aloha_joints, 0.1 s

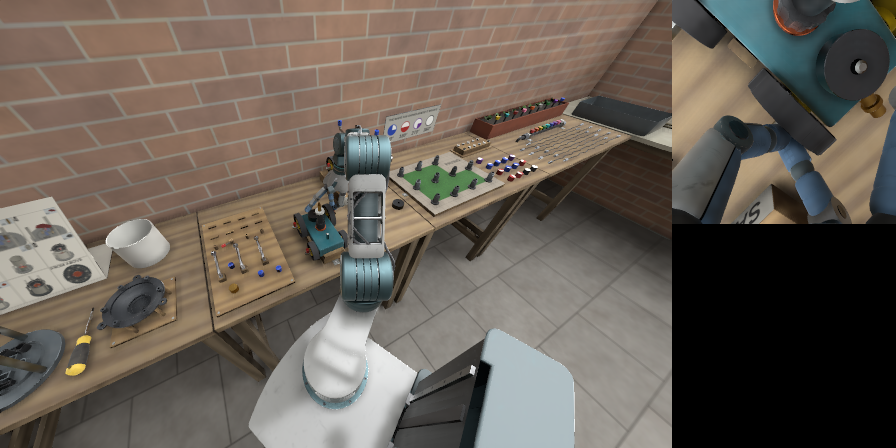R joints 79 -25 31 87 -24 65 -5, 395 -449 948, 9 17 -98, 89 -46 1, 0, tips 0 -6 156, 113 0 147, 0 6 157, -113 0 147. Torso joints 587. Base. Head -54 46. Camera -14 99 1559, 40 -56 -72, -81 -59 0
[1.371, -0.432, 0.545, 1.514, -0.415, 1.130, -0.095, 0.00, 0.000, -0.006, 0.156, 0.113, 0.000, 0.147, 0.000, 0.006, 0.157, -0.113, 0.000, 0.147, 0.587, 0.000, 0.000, 0.000, -0.946, 0.810]

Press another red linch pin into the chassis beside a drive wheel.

[1.372, -0.438, 0.568, 1.524, -0.391, 1.106, -0.115, 0.00, 0.000, 0.027, 0.128, 0.106, 0.000, 0.152, 0.000, -0.041, 0.109, -0.106, 0.000, 0.152, 0.586, 0.000, 0.000, 0.000, -0.945, 0.810]
